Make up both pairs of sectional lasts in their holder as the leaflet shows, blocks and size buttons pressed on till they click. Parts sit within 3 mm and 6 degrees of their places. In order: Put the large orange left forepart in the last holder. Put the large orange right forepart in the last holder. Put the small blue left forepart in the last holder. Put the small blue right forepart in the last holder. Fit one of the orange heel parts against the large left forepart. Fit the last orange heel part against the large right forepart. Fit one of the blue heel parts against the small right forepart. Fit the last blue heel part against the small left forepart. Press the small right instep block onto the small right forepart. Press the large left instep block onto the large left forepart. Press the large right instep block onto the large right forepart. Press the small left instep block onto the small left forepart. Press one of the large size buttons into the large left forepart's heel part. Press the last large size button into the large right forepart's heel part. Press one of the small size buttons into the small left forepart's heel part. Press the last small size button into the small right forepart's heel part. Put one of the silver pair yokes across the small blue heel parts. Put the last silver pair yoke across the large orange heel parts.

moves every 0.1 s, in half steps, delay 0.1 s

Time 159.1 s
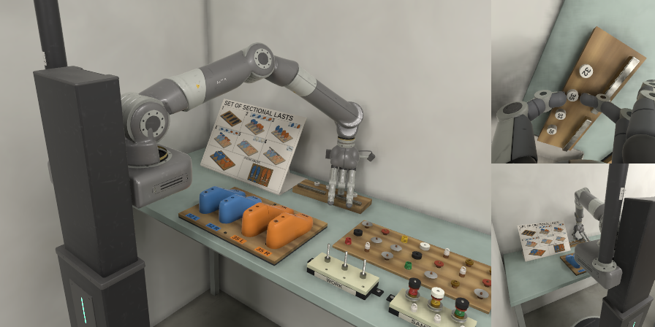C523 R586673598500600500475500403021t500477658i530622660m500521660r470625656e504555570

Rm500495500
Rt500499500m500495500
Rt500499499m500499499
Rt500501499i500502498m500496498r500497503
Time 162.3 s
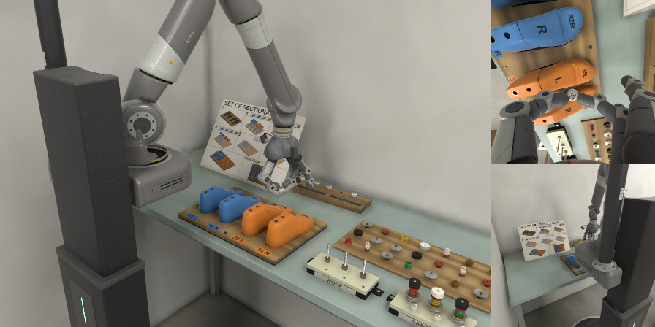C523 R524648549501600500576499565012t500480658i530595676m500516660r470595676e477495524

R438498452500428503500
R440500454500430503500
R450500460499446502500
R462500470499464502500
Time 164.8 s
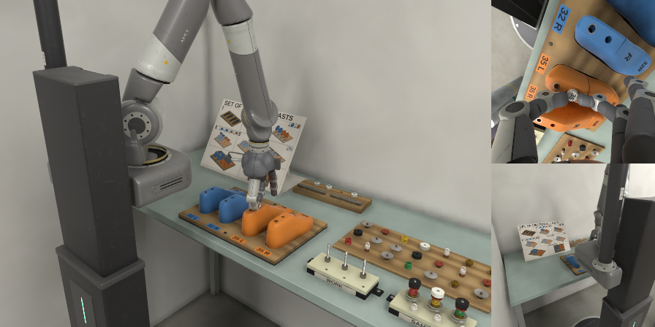C523 R508655537500600500527500596013t500481658i530599675m500516659r470599675e476494518

Ri500497501r500497501
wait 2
R500506500t500509495m500485493
R500502500t500500499m500499500
R500500500t500498500m500501500
R500496500500502500500t500497500m500503500
R508478509500506500500t500496500m500504500
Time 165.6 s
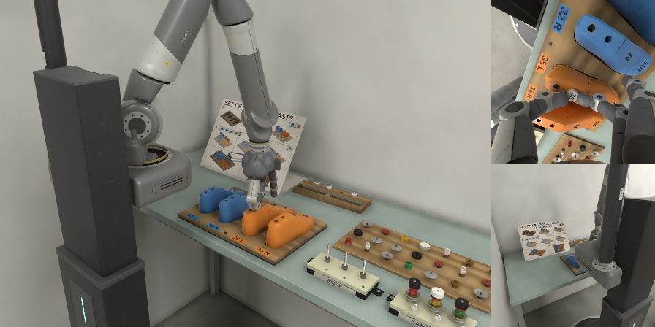C523 R508655537500600500527500596014t500480657i530595676m500517660r470595676e476494518

R519460521500514500500i500510495m500504500r500510495
R534464534500538500500i500519489r500517491
R548478549500562500500i500520488r500517490
R555488555500574500500i500518488r500516489
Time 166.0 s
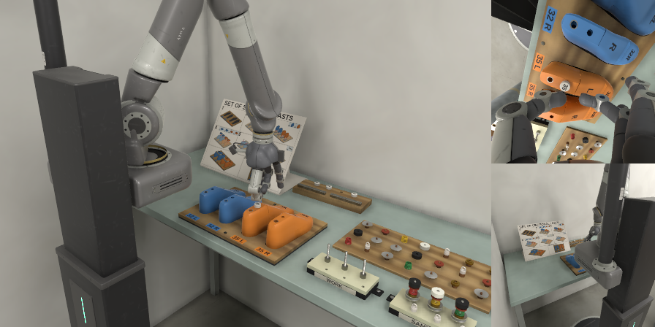C523 R514648543500600500548500588021t500476657i530608669m500521660r470607670e473493520

R555492555500576500500i500511492r500513490
R553494555500574500500i500507494r500510492
R554496557501574498500r500506495e524518536
R555498555501574498500i500504496e524520536
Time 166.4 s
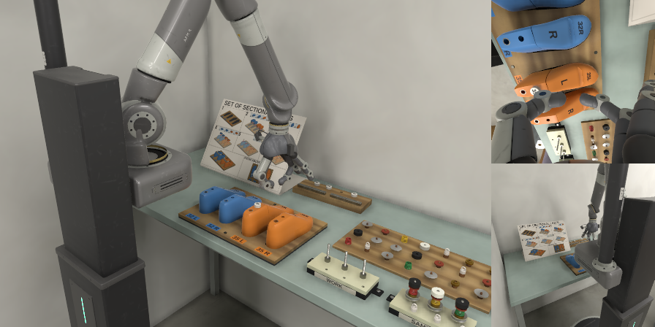C523 R526646556499600500589501546022t500476657i530621660m500521660r470622659e478496529

R554500554501574498500e522524542
R553500555501576498500i500503497
R553500555500576500500i500503497
R553500555500574500500
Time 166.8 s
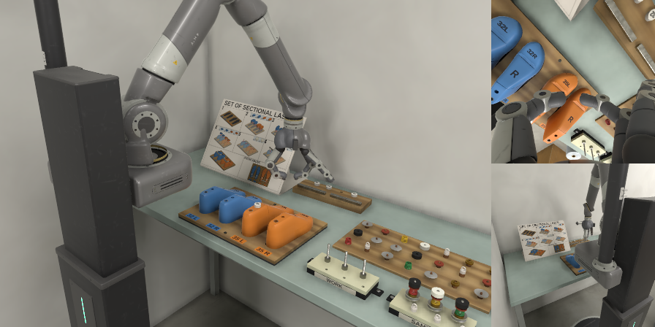C523 R538646568499600500599501489022t500476657i530620661m500521660r470624657e482502540

R553500555500574497500i500503497
R551500557500574497500
R550500558501574498500i500503497
R549500560501574498500i500503497
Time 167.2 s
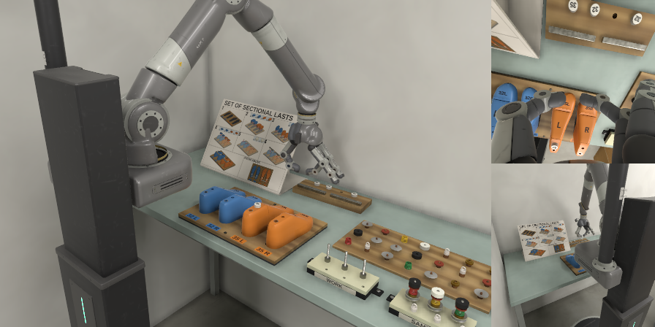C523 R550646581499600500577500436022t500476657i530619662m500521660r470624657e485510552

R546500563500574497500i500503497
R542500565500576497500i500503497
R538500566501576498500i500504497
R533504570501574498500
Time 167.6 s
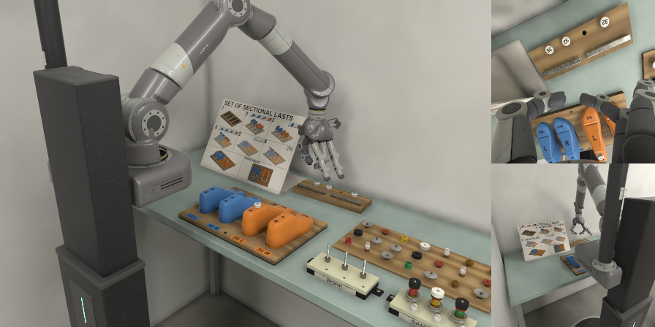C523 R560646595500600500528500404022t500476657i530616664m500521660r470624657e486521565

R527514570500572500500
R520544567500564500500i500505496
R516574558501550498500i500505496
R511580536501528498500i500504496e519564527
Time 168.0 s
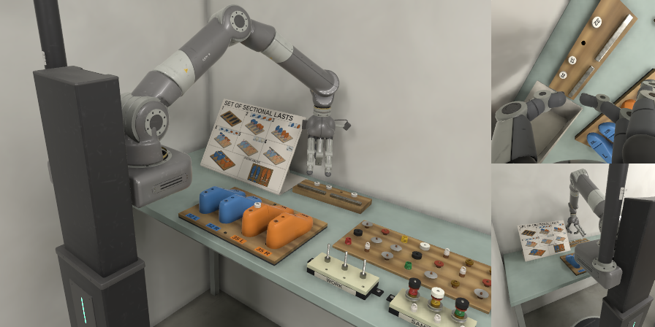C523 R565653610499600499476499403022t500476657i530622660m500521660r470624657e488536577

R507570514e518544510
R502546501i500503497
R498524499i500503497
R500510500501500498500
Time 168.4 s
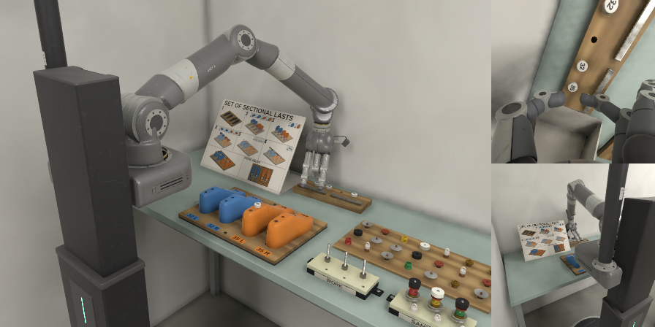C523 R566666614499600500469500405022t500476657i530621660m500521660r470624657e491544578

Ri500505496
hold
R498498499i500503497
hold
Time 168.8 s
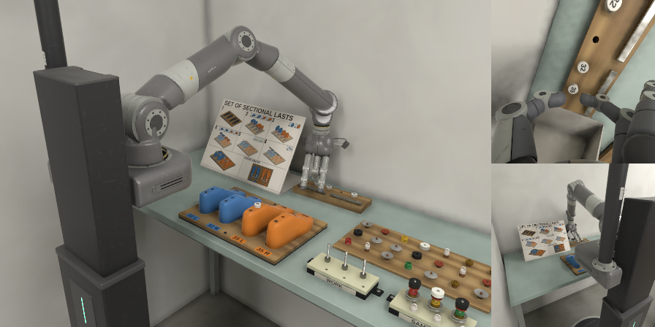C523 R567666614500600500468500405022t500476657i530625657m500521660r470624657e491544578

hold
hold
R500516500500492500500
R500532497500486500500
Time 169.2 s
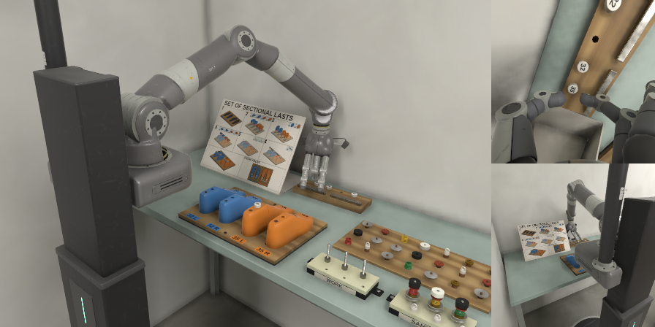C523 R566668614500600500471500404022t500476657i530625657m500521660r470624657e492544578

R500534497
R500522500
R498510499
hold
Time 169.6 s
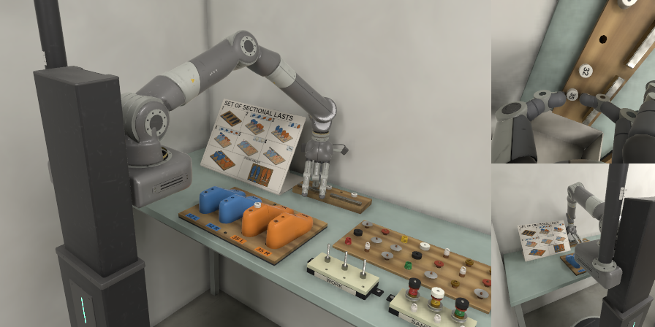C523 R566673613500600500474500403022t500476657i530625657m500521660r470624657e493547579

hold
Rt500504501m500497501
Rt500505500m500496500
Rt500505500m500495500
Rt500504500m500495500
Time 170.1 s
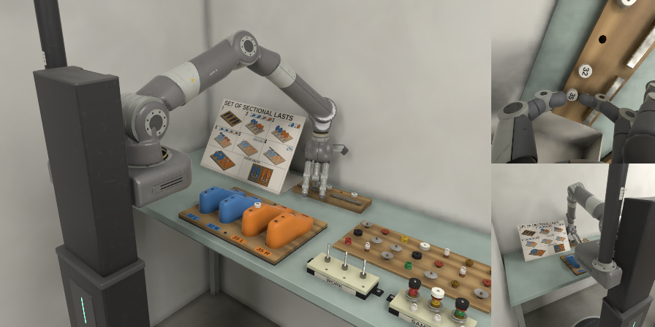C523 R566673613500600500474500403016t500479658i530625657m500518660r470624657e493547579

Rt500499500m500500501
R500502500t500500499i500498501m500497499r500499501
R500502500t500502498i500493506m500496497r500495504
Ri500493506r500493506
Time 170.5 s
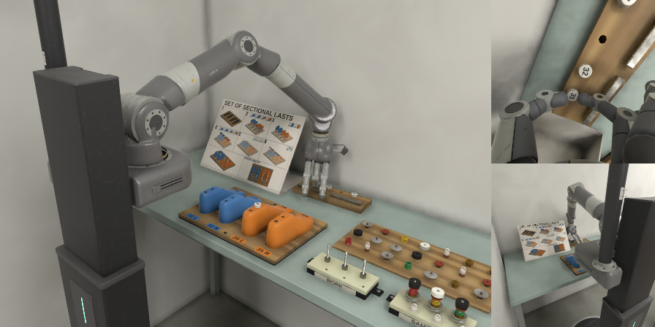C523 R566673613500600500474500403014t500479658i530622659m500517660r470623658e493547579

Rt500503499i500494505m500495498r500493506
Ri500492506r500493505
Rt500504498i500492506m500495498r500492506
R500496500i500492505m500494497r500492505
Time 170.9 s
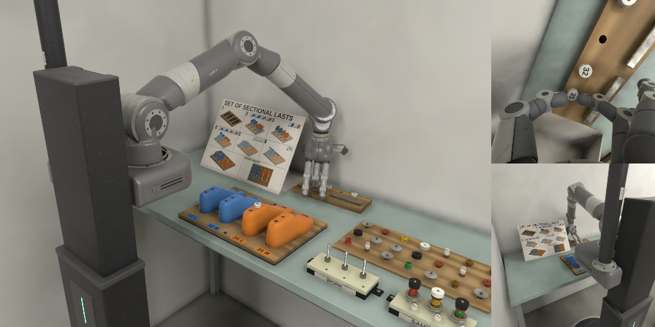C523 R566673613500600500474500403013t500480658i530613666m500516659r470613666e493547579

R500472500t500505498i500492505m500493497r500492505
R500442497i500492505r500492505
R496414489i500492505r500492505
R492400472i500492504m500492497r500492505
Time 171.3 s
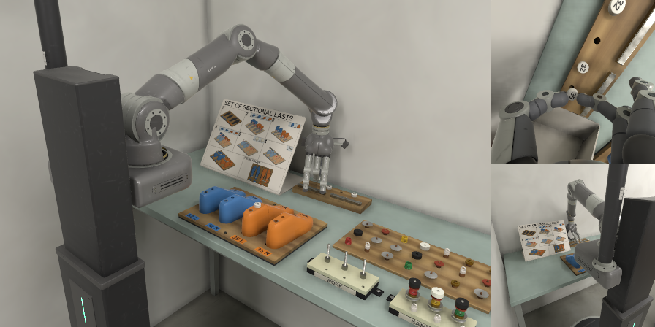C523 R566661612500600500474501403013t500480658i530603672m500516660r470604672e490539577

R482420438i500494503r500493504
R471452407
R463480389i500496502
R458494388499498502500
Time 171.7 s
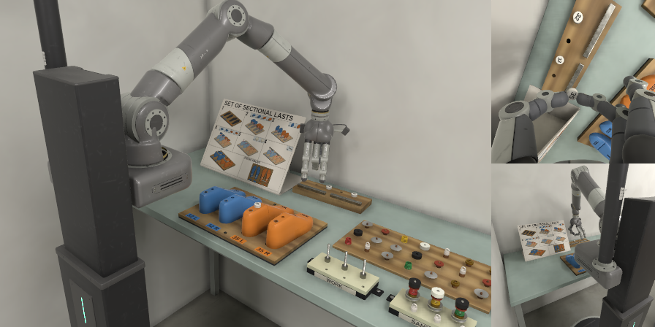C523 R560649594501600501474501403012t500480658i530597675m500516660r470597676e484522568

R456498391499492502500
R457498400499482502500e491450445
R465500423497458500500e500460448
R474500447497438500500e503472453
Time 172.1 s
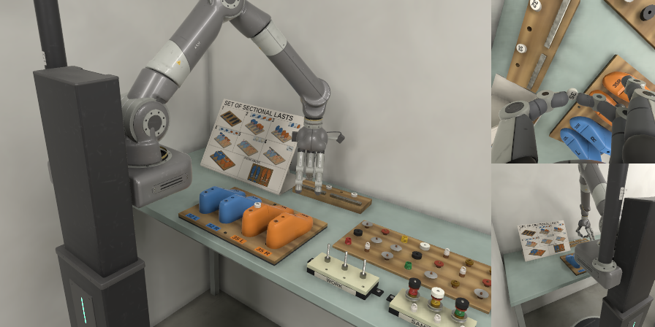C523 R551649572501600501492501400012t500480658i530595676m500516660r470597676e482510556

R478500458499430502500
R478500458499428502500
R481498455499428502500
R479498456499428502500
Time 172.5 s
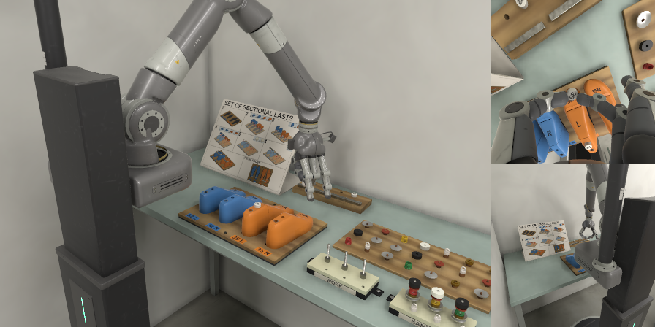C523 R546649563500600500546500411012t500480658i530595676m500516660r470597676e483505546

R478500458499428502500
R479500456500428500500
R479498456502428501500
R478498455500430503500
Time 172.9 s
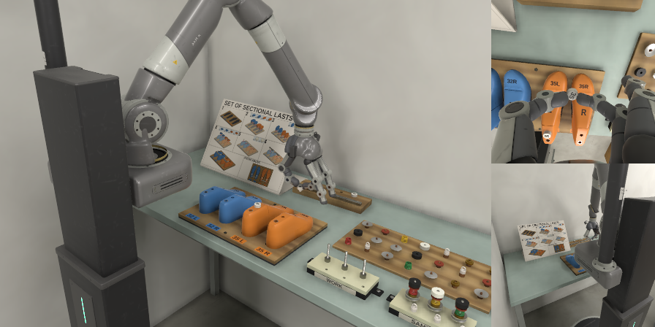C523 R542649553500600500586500450012t500480658i530595676m500516660r470597676e483501535

R478498455499430502500
R478500455500428500500
R479498456500428500500
R479498456499428502500
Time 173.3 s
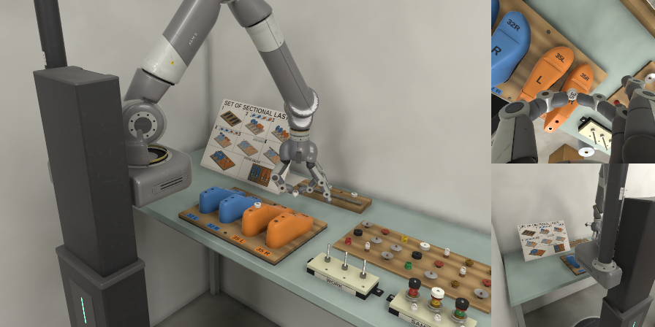C523 R537648543500600500600500503012t500480658i530595676m500516660r470597676e482498526

R478500458499428502500
R477500456500428500500
R478498455500428500500
R479498456499430502500
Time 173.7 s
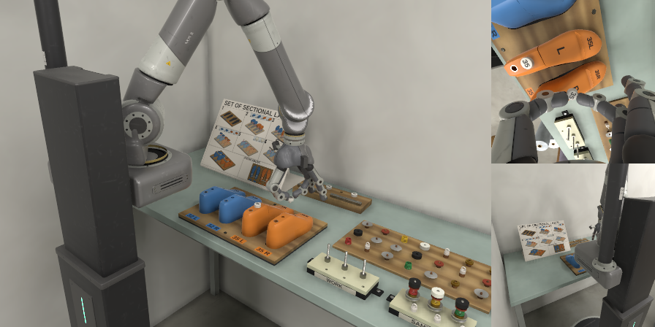C523 R532648533500600500583500556012t500480658i530595676m500516660r470597676e480496517

R479500456500430503500
R481500458502432501500
R481500463500446500500
R483500470500466500500
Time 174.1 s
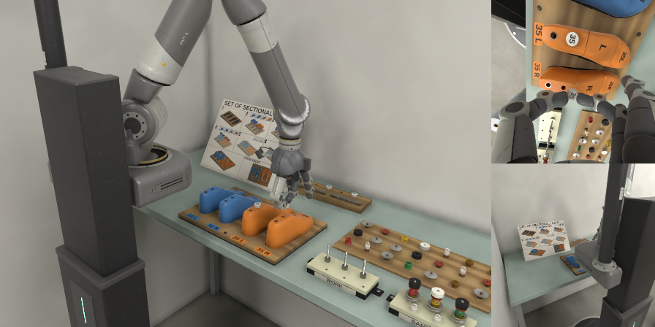C523 R527648524500600500546500589012t500480658i530595676m500516660r470597676e478495509

R491506482500484500500
R497510492
hold
R500502500
